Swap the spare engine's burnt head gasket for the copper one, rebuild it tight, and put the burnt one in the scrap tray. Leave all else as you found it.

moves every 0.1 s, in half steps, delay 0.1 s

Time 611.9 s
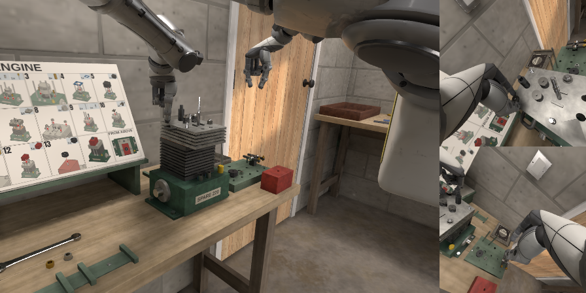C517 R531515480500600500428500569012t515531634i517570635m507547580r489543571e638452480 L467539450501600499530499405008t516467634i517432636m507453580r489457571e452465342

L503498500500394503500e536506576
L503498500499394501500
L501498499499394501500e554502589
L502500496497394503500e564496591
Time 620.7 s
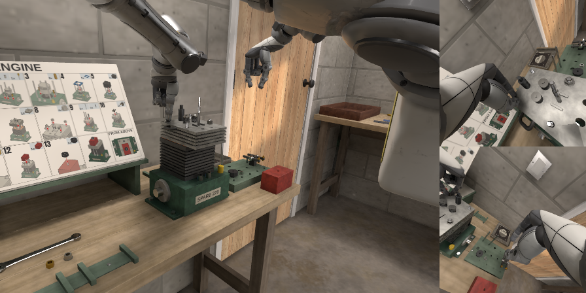C517 R531515480500600500428500569012t515531634i517570635m507547580r489543571e638452480 L467539450499600498518498402000t517457633i517439635m507453572r489456563e453462342

L499498499501562499500t500495498i501506498m500500499e500516508
L500498497501534499500t500499499i500502499m500500501r500500501
L500498497501502499500t500501500i500499500m500500503r500501503
L500498497500466500500t500502500i500498500m500500503
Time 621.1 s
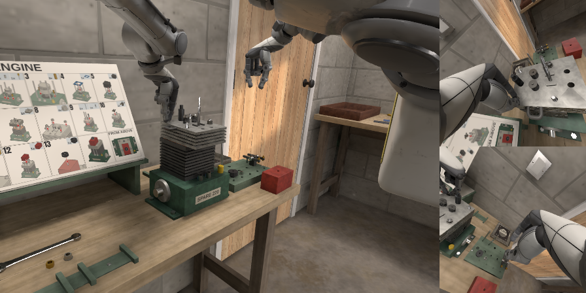C517 R531515480500600500428500569012t515531634i517570635m507547580r489543571e638452480 L467539450500600500475500403000t517459634i517440635m507453570r489455562e453461342

L502500496500442500500t500502500i500498500e501496501
L503500497500428500500t500503500i500497500m500500502r500500501
L500500497500414500500t499504500i499495500
L499500499501402501500r500500501
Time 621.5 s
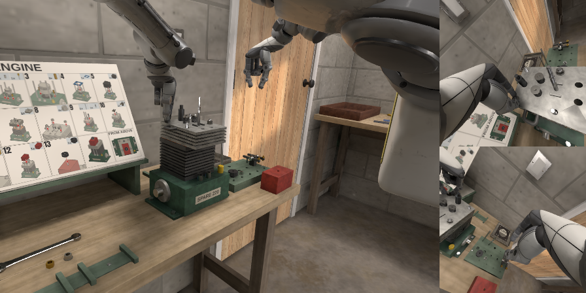C517 R532515480500600500428500569012t515531634i517570635m507547580r489543571e638452480 L467539450500600499510499401001t517462634i517436635m507453573r489456565e453460342

L500500500501396501500m500500501r500500501e521514554
L503498500501394501500t500502500m499500503r500500503
L503498500500394503500e546500583
L501498499500394503500i500501500r500500502
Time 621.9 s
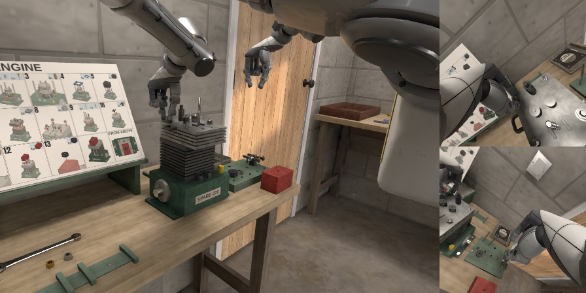C517 R531515480500600500428500569012t515531634i517570635m507547580r489543571e638452480 L467539450501600500574499433006t516465634i516432635m507453575r489456566e456462351

L501498499500394503500m500500501r500500501
L503498497497404503500t500500501i500500501m500500503r500501503e559516582
L503498497497444503500t500497501i500503501m500500503
Li500504500r500500502
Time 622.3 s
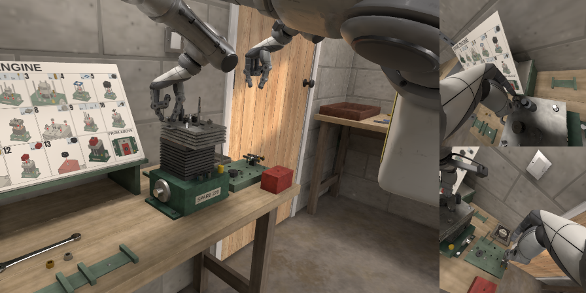C517 R531515480500600500428500569012t515531634i517570635m507547580r489543571e638452480 L467539450501600501600499501007t516466634i517433635m507453578r489456569e467464367

L500500494499496501500t501495500i500501500
L502500496500496500500t501494500
L500500497500500500500t500498500i500501500
L500500497500516500500t500495498i501507498
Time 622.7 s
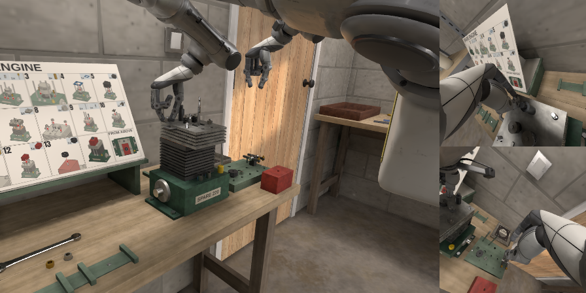C517 R531515480500600500428500569012t515531634i517570635m507547580r489543571e638452480 L467539450500600500600500510002t517461635i517434636m507453580r489457571e469464369

L500500497500552500500t501491497i502512497m500500497r500500497
L499500496500586500500t501489496i502513496e455492438
L499500496500602500500t501490497m500500497r500500497
L499498496501604499500t501490496i502508497m500500497r500500497e450500421
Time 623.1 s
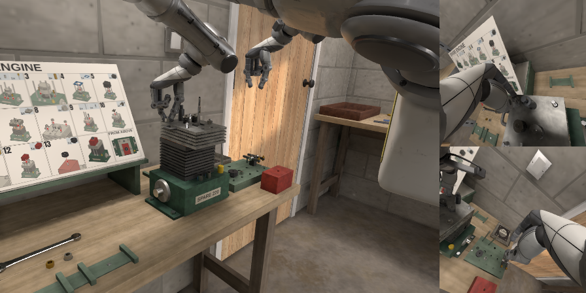C517 R531515480499600500428500569012t515531634i517570635m507547580r489543571e638452480 L467539450500600500597500476000t517458634i517440635m507453578r489456569e463463362

L499498496501606499500t500491497i501508497m500500497r500500497
L499498496501606499500t501490496m500500497r500500497e462504428
L500500497503606497500t501490497m500500497r500499497
L500500497502602496500t501491497m500500497r500499497e491478467
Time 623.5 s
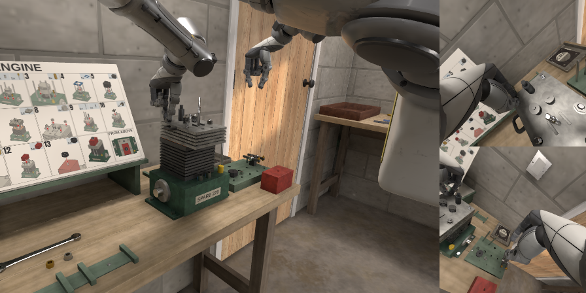C517 R531515480500600500428500569012t515531634i517570635m507547580r489543571e638452480 L467539450499600499553499415000t517458633i517440635m507452574r489456565e454462347

L499500496501590499500e507462493
L499500499501576499500t500492498i501510497m500500497r500499498
L499498499501564499500t500494498i501507497e498518507
L500498500503536497500t500499499i500502499m500500501r500500501
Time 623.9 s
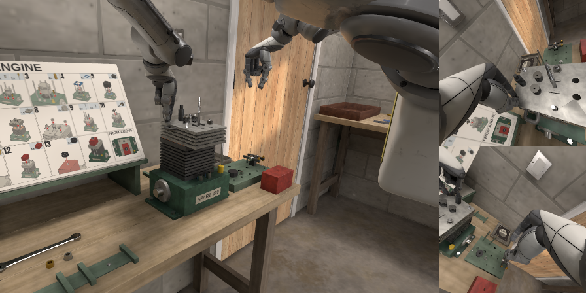C517 R532515480500600500428500569012t515531634i517570635m507547580r489543571e638452480 L467539450499600499484499401000t517458634i517440635m507452570r489455561e454458343

L500500497501504499500t500501500i500499500m500500503r500501502
L500498497500470500500i500498501
L503500497500446500500t500501500i500498500r500501501e499502499
L504500496500432500500t500501500i500498500m500500501r500500501e483546488
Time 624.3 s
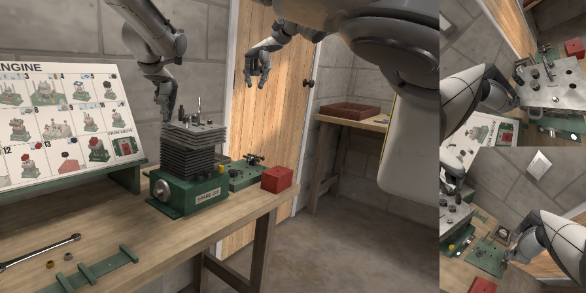C517 R531515480500600500428500569012t515531634i517570635m507547580r489543571e638452480 L466539450500600500484500401000t517460634i517438635m507452572r489456563e454457343

L500502497500418500500t499504500i499496500
L496500498501404501500i499496500m500501502r500500502
L499500499501396501500t499503500m500501503r500501503
L504500499501394501500t500502500m500500504r500501504
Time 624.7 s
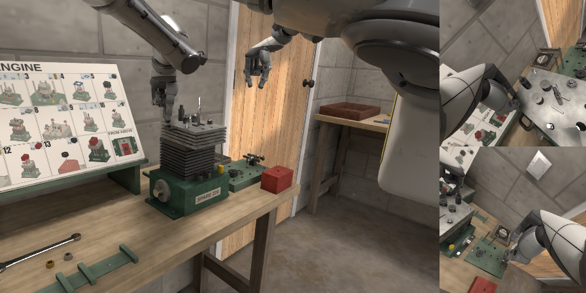C517 R531515480500600500428500569012t515531634i517570635m507547580r489543571e638452480 L467539450501600499540499408004t516463634i517435635m507453573r489456564e453464343

L503498500500394503500t500502500e543504583
L501498499500394503500
L501498499499394501500m500500501r500500501e561502594
L503498497499398501500i500499501m499500503r500500503e564498585
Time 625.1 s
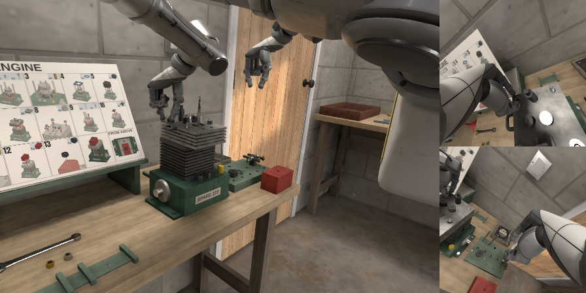C517 R531515480500600500428500569012t515531634i517570635m507547580r489543571e638452480 L467539450501600501593499462007t516466634i517433635m507453577r489457568e460466357

L503498497497436503500t500497501i500503501
L502498496
L500500494499496501500t501496500i501506500
L500500494500496500500t501494500i501507500
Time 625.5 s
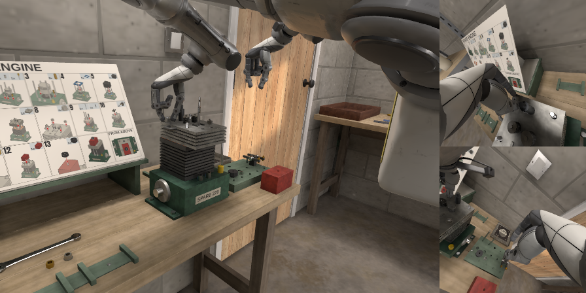C517 R532515480500600500428500569012t515531634i517570635m507547580r489543571e638452480 L467539450500600500600500508004t516464635i517435636m506453580r489457571e468465368

Li501507500
Lt500498499i500504499
Lt500494498i501508497m500500499r500500499
Lt501488496i502514495m501500496r500500497
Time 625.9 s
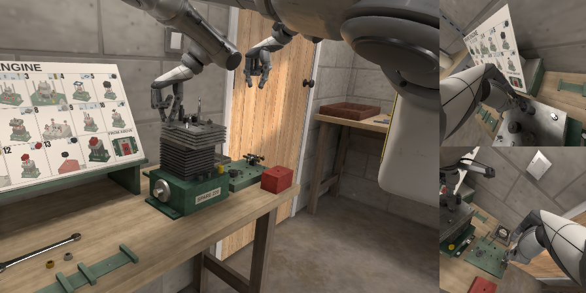C517 R531515480500600500428500569012t515531634i517570635m507547580r489543571e638452480 L467539450500600500599500510000t517460635i517440637m506453580r489457571e468465369

L500500497500498500500t501487496i502515495
Lt501487496m500500497r500500497
Lt501488496m500500497r500500497
Lt501488496m500500497r500500497
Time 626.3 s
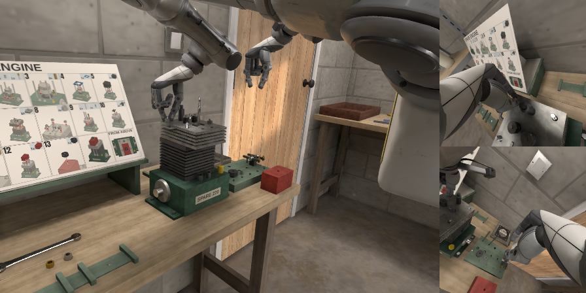C517 R531515480500600500428500569012t515531634i517570635m507547580r489543571e638452480 L467539450500600500599500511000t517459634i517441636m507453576r489457568e468465369

L500502497500502500500t501488496m500500497r500500497
L500502497500506500500t501488497m500500497r500499497
L500500497500522500500t501488497m500500497r500499497
L500502497500560500500t501488496m500500497e469492458
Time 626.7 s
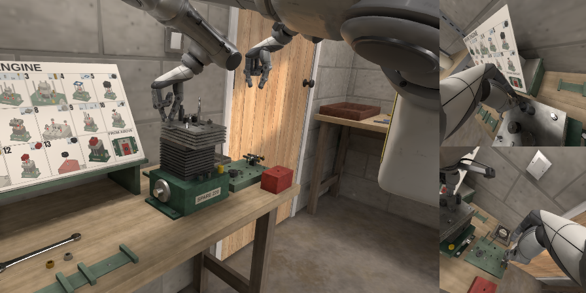C517 R531515480500600500428500569012t515531634i517570635m507547580r489543571e638452480 L467539450500600500600500509000t517458634i517441636m507452572r489456564e468465369

L499500496500590500500t501488496m500500497r500499498
L500500494501604499500
L499500496500606497500e450504421
L499500496501606499500t501488496m500499499r500498499
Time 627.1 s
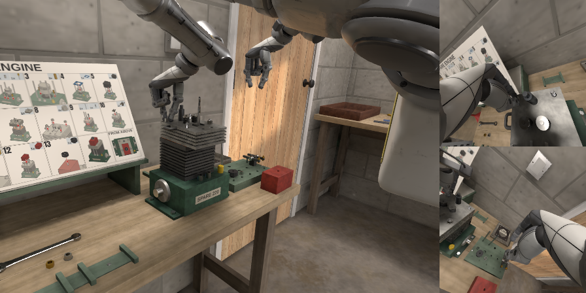C517 R531515480499600500428500569012t515531634i517570635m507547580r489543571e638452480 L467539450499600499589500455000t517458635i517441636m507452568r489455561e460464357

L502500496501606499500e465502431
L499502496501606499500t501488496
L500502494500600497500t501488496i503515495e495474474
L499502496502586496500t501489496
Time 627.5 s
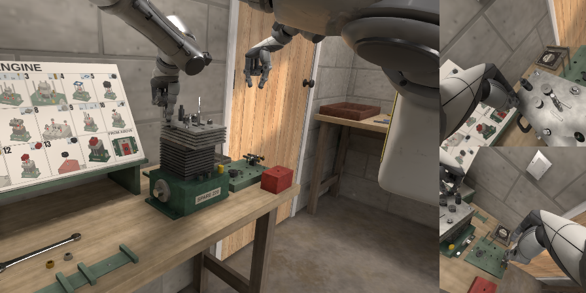C517 R531515480500600500428500569012t515531634i517570635m507547580r489543571e638452480 L467539450499600499532499405000t517458634i517440636m507451568r489453560e453462343

L497502497503574497500t501490497
L497502497503560500500t500494498i501511496
L496502498t500499500i499501500
L494504497500496500500t500501500i499498500
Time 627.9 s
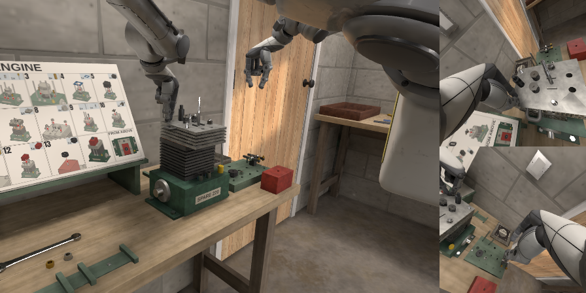C517 R532515480499600500428499569012t515531634i517570635m507547580r489543571e638452480 L468538450499600500478500402000t517457634i518441636m507451568r489453560e453459342

L494504497499464499500i500498500e503492500
L497506497499442499500t500501500e492520491
L496506496500430500500i499498500e483554491
L493504496501414501500t500502499i498492500
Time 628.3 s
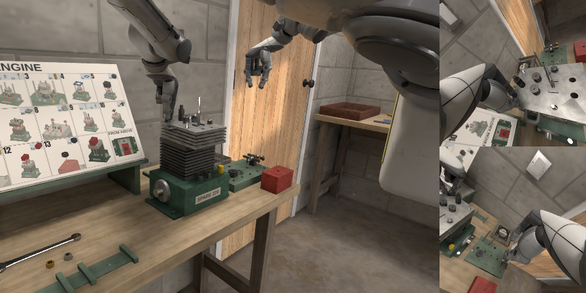C517 R532515480499600500428500569012t515531634i517570635m507547580r489543571e638452480 L468538450500600499497499400000t517460635i518439637m507451568r489453560e453459342

L493502496501400501500t499505499i497487499m500501505r500502504
L494500497501394501500t499507499i498488496m500501506r500503507
L500500500500392503500t499505500i499491497r500503507e533510573
L503498500500392503500t500502501i500501499m499500506r500501506
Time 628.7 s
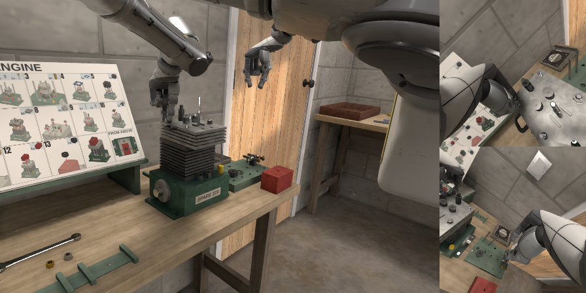C517 R531515480500600500428500569012t515531634i517570635m507547580r489543571e638452480 L467539450502600500560499420008t516466634i516430636m507452572r489455564e453467346

L504498499500394503500i500505501m499500506r500500504e551502586
L501498499498394504500t500499500m500500502r500500503e564496594
L499498499497404503500t500498500i500499500m500500503e563498584
L501498499497444503500t501495500i500502500
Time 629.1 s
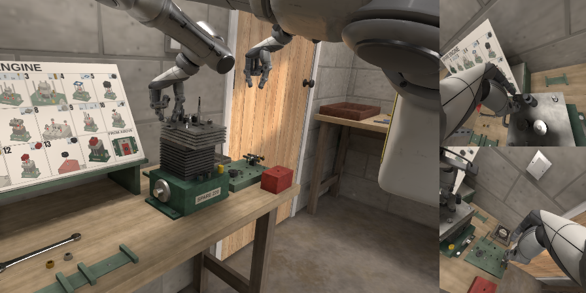C517 R531515480500600500428500569012t515531634i517570635m507547580r489543571e638452480 L467539450501600501599499484010t516468634i516431635m507453578r489456571e463467362

L500498497498484504500i501505500
L499498496500498503500t501496500i501505500
L499498496500496500500t501496500i500499500
L500500497500500500500t501496500
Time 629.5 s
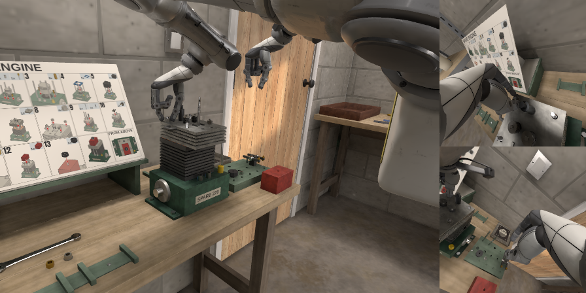C517 R531515480500600500428500569012t515531634i517570635m507547580r489543571e638452480 L467539450500600500600500508003t516463634i517434636m507453580r489457571e467466368

L501500499500514500500t501496500
L500500497500550500500t500497499i500506499m500500499
L497500497500586500500t500494497i501511497m500500497r500500498e456488439
L497500494500602500500t500494498i501510498m500500496r500500497
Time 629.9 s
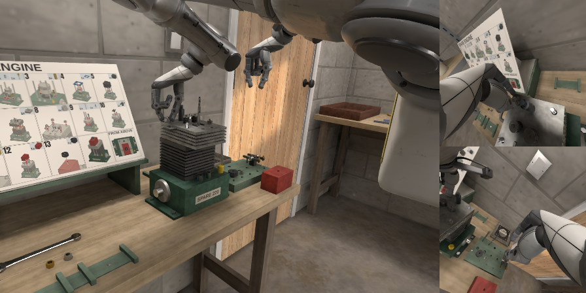C517 R532515480499600500428500569012t515531634i517570635m507547580r489543571e638452480 L467539451500600500600500494000t517459634i517433635m507453580r489457571e465466365

L499498493501606499500t500493498i501507498r500500497
L499498493501606499500t500492497i501507498m500500497r500500497e454506420
L497498494501606499500t500491497i501509497m500500497r500500497
L494500494501606499500t500492497m500500497r500500497e473496440
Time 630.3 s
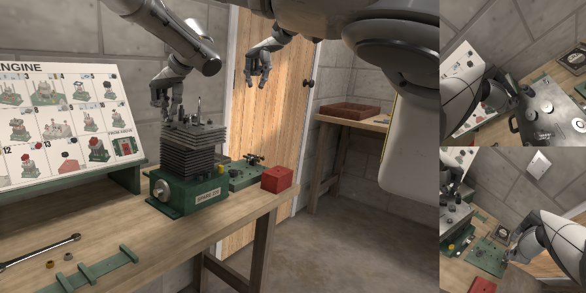C517 R531515480500600500428500569012t515531634i517570635m507547580r489543571e638452480 L468539450500600499568499427000t517457633i517438634m507453576r489457568e455465350

L494500494503602497500t500493498m500500497r500499497e490478466
L492500494503588497500t500493498m500500497r500499497e503464489
L489500497501576499500t500493498i502510497m500500497r500499497e507480504
L487500498501562499500t500495498i501506498r500500499e498516504
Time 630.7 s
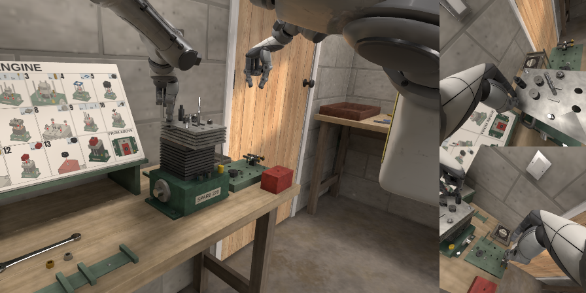C517 R532515480499600500428500569012t515531634i517570635m507547580r489543571e638452480 L468539450500600499502499400000t518456633i517438634m507452572r489456563e453460342

L489500500501534499500t500499500i500501500m500500501r500500501
L489504500501500499500t500501500i499496501m500500502
L492508497500466500500t500502500i499495501e503490500
L494508497499442501500t499502500e500498497
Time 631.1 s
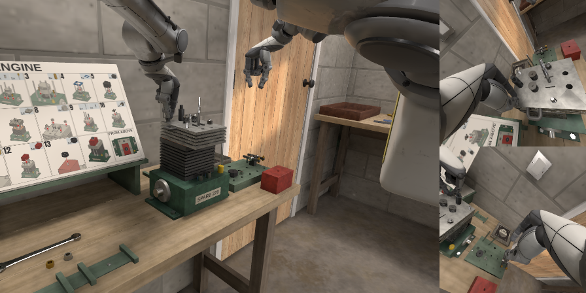C517 R531515480500600500428500569012t515531634i517570635m507547580r489543571e638452480 L468538450500600500477500403000t518456633i518439634m507452572r489455563e453461342

L499508496500428500500t500501500i500498500
L500506497500414500500t500502500i500498500
L499502499503400500500t500501500i500498500
L500500500501394501500i499498500e521514554
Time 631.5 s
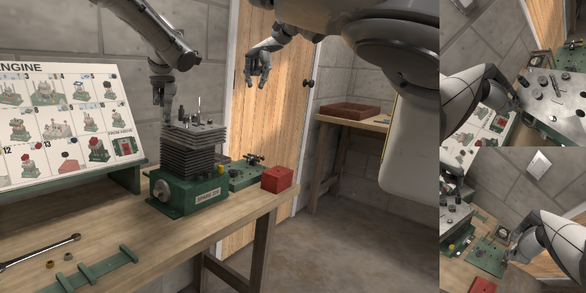C517 R531515480500600500428500569012t515531634i517570635m507547580r489543571e638452480 L467539450501600499526499403002t517461633i517434635m507452572r489455563e453462342

L503498500501394501500
L503498500500394503500i499500500e546498583
L500498500500394503500i500502500
L500498500497394503500t500497499
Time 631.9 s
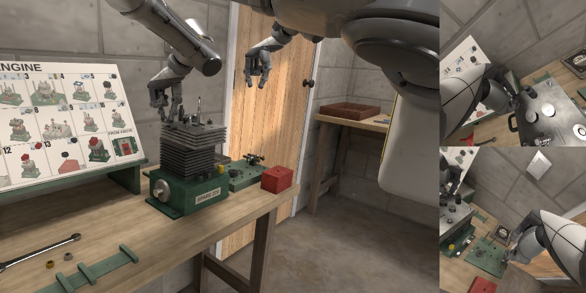C517 R531515480500600500428500569012t515531634i517570635m507547580r489543571e638452480 L467539450502600501586499448004t516463634i517433635m507452572r489455563e458463354

L501498499497404503500t500502500i500501500m500501508r500501508e560514584
L503498497497444503500i500503500
Li500504500
L499498493499496501500t500502500
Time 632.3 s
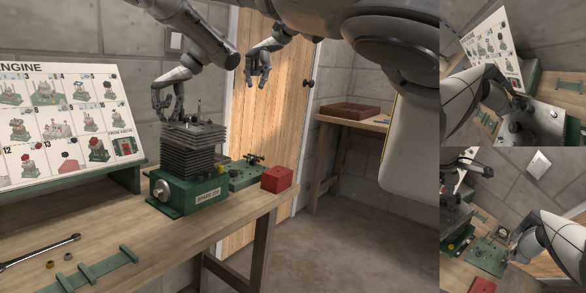C517 R531515480500600500428500569012t515531634i517570635m507547580r489543571e638452480 L467539450501600500600499507005t516464634i517434635m507454579r489457570e468464368

L500500494500496500500t500499500i500502499
L502500496500500500500t500494499i501505498m500500498r500500498
L501500499500514500500t501491498i502508497m500500496r500500497
L501498499500550500500t500493498i501507498r500500497
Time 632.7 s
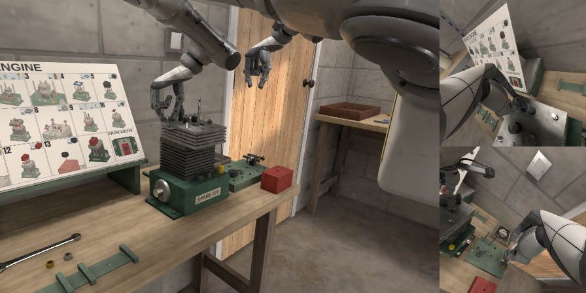C517 R531515480500600500428500569012t515531634i517570635m507547580r489543571e638452480 L467539450500600500600500509003t516464634i517436635m507453580r489456571e468465369

L500498497500586500500t500498500i500504499m500500497r500500497e455492438
L499498496501602499500t499498500i500505499m500500497r500500497
L500498494501606499500t500496499m500500497r500500497e448500419
L502498496501606499500t500495498i501506498m500500497r500499497
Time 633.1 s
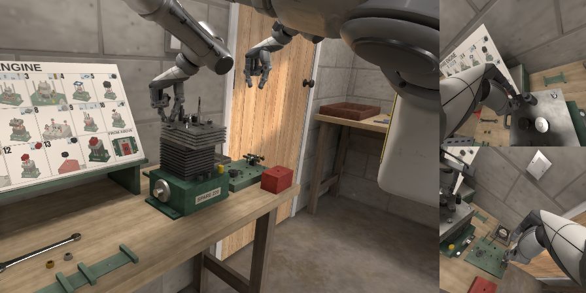C517 R531515480500600500428500569012t515531634i517570635m507547580r489543571e638452480 L467539450500600499591500458002t516463634i517437635m507453575r489456566e461463358

L500500497503606497500t500494498i501508497m500500497r500499497e464504430
L500500497503606497500t500493498i502510496m500500497r500499497
L500500494503602497500t500492498i502511496m500500497e490480466
L500500494502590496500t500496499i501506498m500499498r500499499
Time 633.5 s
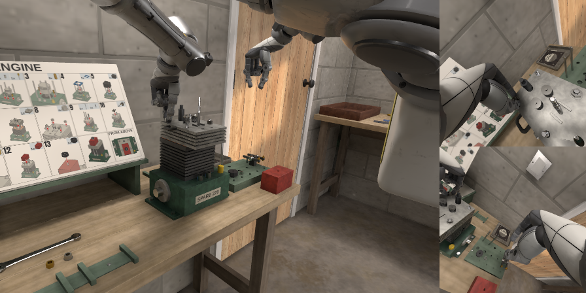C517 R531515480500600500428500569012t515531634i517570635m507547580r489543571e638452480 L467539450499600499527499404001t517462633i517437634m507453571r489455562e453461342

L497498497501576499500t500496499i501506499
L499498499501562499500t500497499i501505499
L503498497501536499500t500498499i500502499
L502500496501504499500t500499500i500500499m500501501r500501500
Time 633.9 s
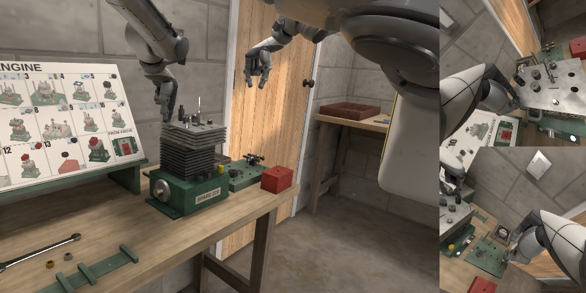C517 R531515480500600500428500569012t515531634i517570635m507547580r489543571e638452480 L467539450499600499480499402002t516463634i517436635m507452569r489454561e454458343

L499500496500470500500t500499500e503492500
L502500496499446501500t500501500i500499500e495512494
L503500497500438500500e485546490
L499498499503456500500
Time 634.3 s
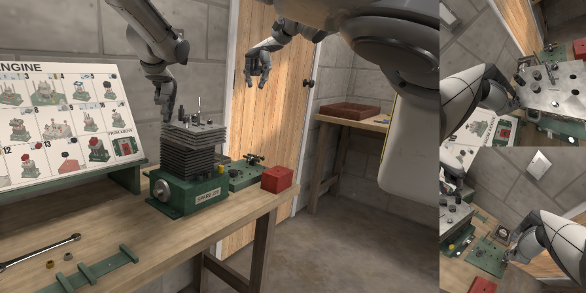C517 R531515480500600500428500569012t515531634i517570635m507547580r489543571e638452480 L467539450500600499495499400003t516463634i517435635m507453570r489455561e453459342

Li500501500
Lr500500501
Li499500500m500500501r500500502
L502498496500494500500i500499500
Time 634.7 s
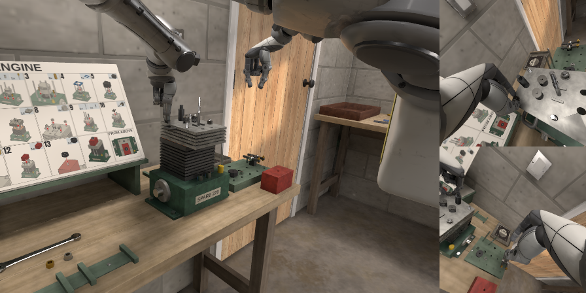C517 R531515480500600500428500569012t515531634i517570635m507547580r489543571e638452480 L467539450500600500514500401004t516464633i517435635m507453570r489455562e452463341

L502500496500460500500
L500500497500422500500
L501498499500400500500t500501500m500500502r500501502
L503498500499396501500
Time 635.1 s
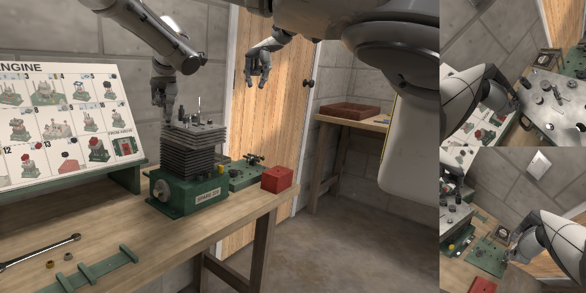C517 R531515480500600500428500569012t515531634i517570635m507547580r489543571e638452480 L467539450501600500541499409004t516464633i517434635m507453571r489455563e452465343

L503498500500394503500r500500501e543502583
L501498499500394503500m500500502r500500501
L501498499499394501500m500500503r500500502e558506591
L503498497497400503500t500501501i500499501m499500507r500501506
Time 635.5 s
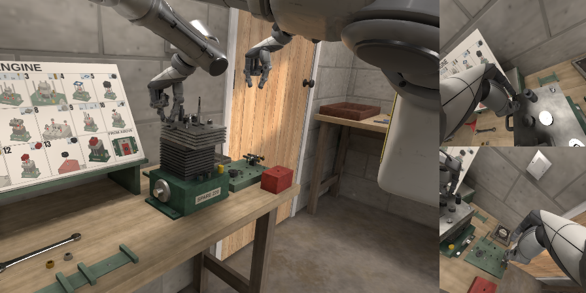C517 R531515480500600500428500569012t515531634i517570635m507547580r489543571e638452480 L467539450501600501593499462005t516465633i517434635m507453573r489456565e459467357

L503498497497436503500t500498501i500502501
L502498496497478503500i500503501
L500500494499496501500t501495500i500506500
L500500494500496500500t500499500i500507500
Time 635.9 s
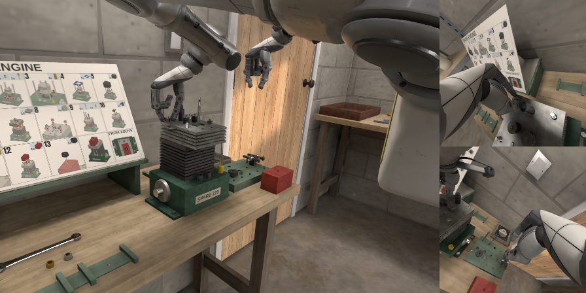C517 R531515480500600500428500569012t515531634i517570635m507547580r489543571e638452480 L467539450500600500600500509004t516464635i517434636m506453580r489457571e467468368

L502500496500500500500t500497499i500504499
L503502497499510501500t501492498i501508497m500500499r500500499
L503502497500544500500t501487496i502511495m500500496r500500497
L500500497499580499500t501487496i502513495e459492445
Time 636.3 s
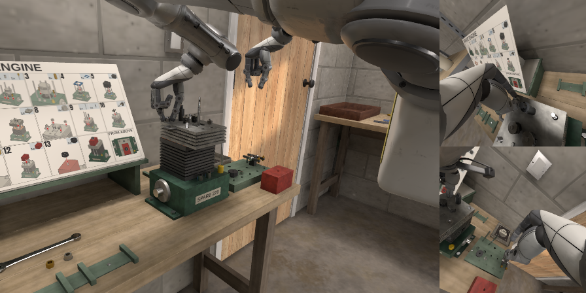C517 R531515480500600500428500569012t515531634i517570635m507547580r489543571e638452480 L467539450499600500600501507003t516464635i517436636m506453580r489457571e467468368

L500500494499600499500t501489496m500500497r500500497
L500500494501606499500t501489496m500500497r500500497e449496417
L499500496501608499500t500490497m500500497r500500497
L502498496501606499500t500490497m500500497r500500497
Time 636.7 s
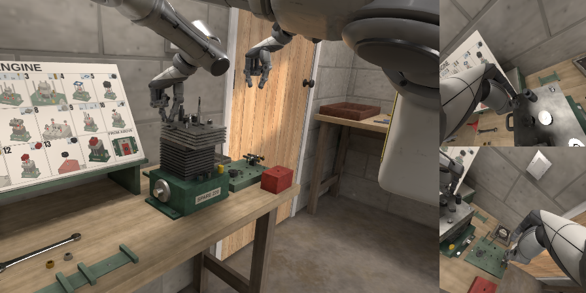C517 R531515480500600500428500569012t515531634i517570635m507547580r489543571e638452480 L467539450499600499584500445001t517462634i517437636m506453576r489457567e458466354

L502498496502606496500t500489497m500500497r500499497e472498438
L500500497502606496500t500490497m500500497r500499497
L499502496501596499500t500490497m500500497e500470486
L496500496501582499500t500490497m500500497r500499498
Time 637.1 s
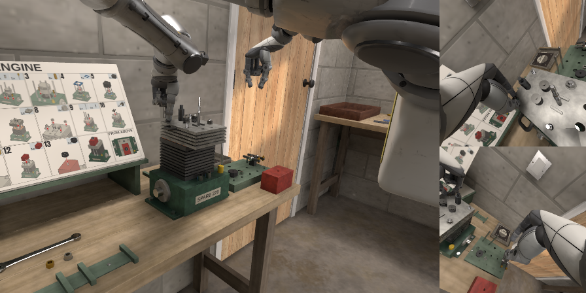C517 R531515480499600500428500569012t515531634i517570635m507547580r489543571e638452480 L467539450500600498522499402001t517462634i517437636m507452572r489456563e452464342

L497500497503568497500t500492498i502509497r500499499
L500500497503540497500t500498499i501503499m500500501r500500501
L502500496501506499500t500501500i500499500m500500502
L502500496500468500500e500498500
